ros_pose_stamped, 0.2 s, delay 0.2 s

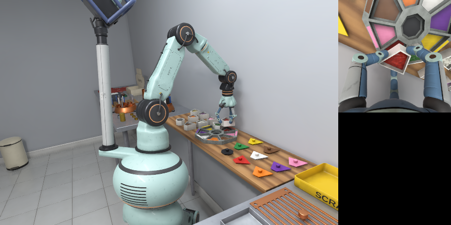R 332 -289 80, 1 0 -100, 69 73 1, 52, tips 0 -24 145, 34 18 146, -35 18 146. Camera -854 -420 512, 88 36 -29, 36 -93 -9
pose: {position: {x: 0.3324, y: -0.2890, z: 0.0796}, orientation: {x: 0.370, y: 0.929, z: 0.002, w: 0.003}}
gripper: {position: 0.0518}
thumb: {thumb_x: 0.0000, thumb_y: -0.0243, thumb_z: 0.1449}
index: {index_x: 0.0341, index_y: 0.0176, index_z: 0.1464}
middle: {middle_x: -0.0347, middle_y: 0.0178, middle_z: 0.1464}

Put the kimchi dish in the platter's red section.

pose: {position: {x: 0.3337, y: -0.2889, z: 0.0604}, orientation: {x: 0.370, y: 0.929, z: 0.002, w: 0.002}}
gripper: {position: 0.0372}
thumb: {thumb_x: 0.0000, thumb_y: -0.0198, thumb_z: 0.1428}
index: {index_x: 0.0192, index_y: 0.0143, index_z: 0.1433}
middle: {middle_x: -0.0200, middle_y: 0.0129, middle_z: 0.1433}
